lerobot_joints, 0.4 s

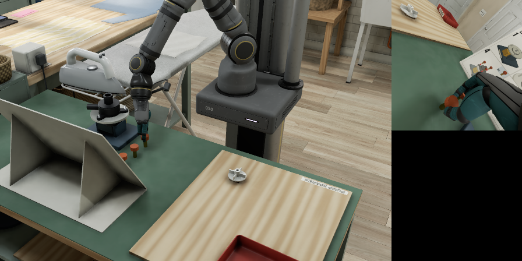R joints 45 24 10 122 64 32 -118, 425 -138 47, 0 0 -100, 90 44 0, 11, tips 13 23 104, 13 54 105, 6 37 53. Torso joints 576. Base. Camera 1377 569 811, -74 -41 -53, -49 87 1
{"j1.pos": 44.8, "j2.pos": 24.2, "j3.pos": 10.0, "j4.pos": 122.1, "j5.pos": 64.0, "j6.pos": 32.0, "j7.pos": -117.7, "grip.pos": 13, "thumb_x.pos": 13.2, "thumb_y.pos": 22.7, "thumb_z.pos": 104.3, "index_x.pos": 13.4, "index_y.pos": 54.5, "index_z.pos": 105.4, "middle_x.pos": 5.8, "middle_y.pos": 37.4, "middle_z.pos": 52.8, "t1.pos": 576.1, "forward.pos": 0.0, "left.pos": 0.0, "turn_left.pos": 0.0}

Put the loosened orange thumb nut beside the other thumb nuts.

{"j1.pos": 45.4, "j2.pos": 25.2, "j3.pos": 10.8, "j4.pos": 122.5, "j5.pos": 66.3, "j6.pos": 30.5, "j7.pos": -119.8, "grip.pos": 0, "thumb_x.pos": 14.2, "thumb_y.pos": 35.6, "thumb_z.pos": 100.6, "index_x.pos": 15.4, "index_y.pos": 40.9, "index_z.pos": 101.3, "middle_x.pos": 5.8, "middle_y.pos": 37.4, "middle_z.pos": 52.7, "t1.pos": 576.1, "forward.pos": 0.0, "left.pos": 0.1, "turn_left.pos": 0.0}
